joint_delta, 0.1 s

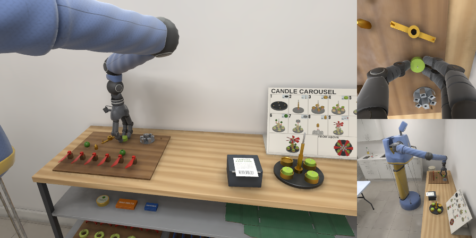R joints 79 7 -107 74 -70 -6 152, 794 92 31, 0 -1 -100, 99 10 0, 27, tips 0 -25 176, 15 25 178, -15 25 178. Torso joints 902. Base. Camera -92 -703 638, 80 43 -41, 45 -89 -5

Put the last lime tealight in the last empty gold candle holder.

R509507508514489502506485t500511496i500492498m500492498 B500500500
